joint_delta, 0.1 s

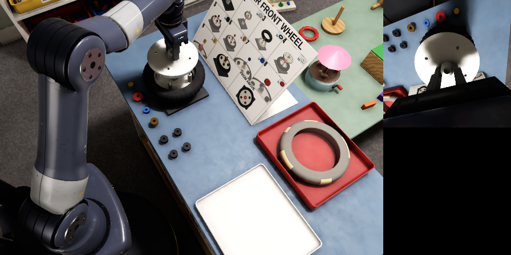R joints -33 42 58 0 81 33, 518 297 171, -1 0 -100, 0 100 0, 29. Torso joints 412. Base. Camera 249 -266 843, 24 41 -88, 86 -51 0

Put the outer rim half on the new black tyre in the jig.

R499500504500497501472 B500500500
